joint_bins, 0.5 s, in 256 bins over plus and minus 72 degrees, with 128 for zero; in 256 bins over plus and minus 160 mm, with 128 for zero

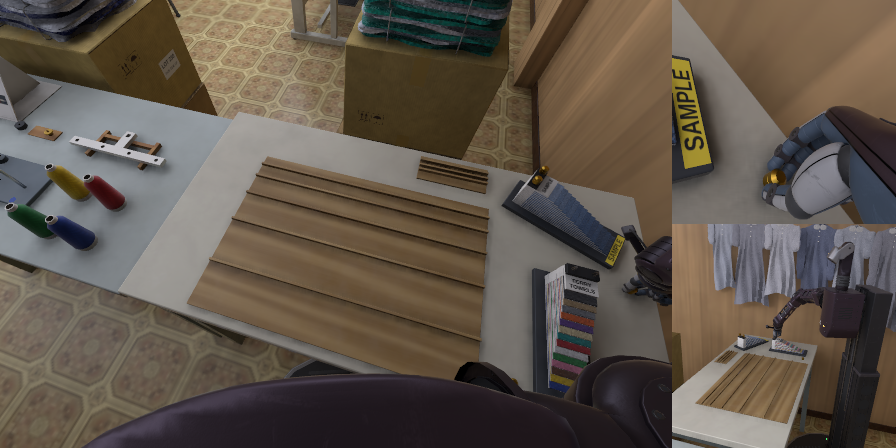R joints 62 77 -123 64 56 -39 121, 286 -651 794, 0 0 -100, -9 -100 0, 9, tips 13 27 104, 19 49 105, 5 49 105, -8 34 52, -17 33 47. Torso joints 725. Base. Head -3 60. Camera 116 -7 1429, 50 -2 -87, -5 -100 0

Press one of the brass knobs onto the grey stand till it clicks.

144 153 139 165 106 113 111 0 129 131 126 128 127 128 128 127 127 128 128 125 127 129 125 128 128 128 128 128 128
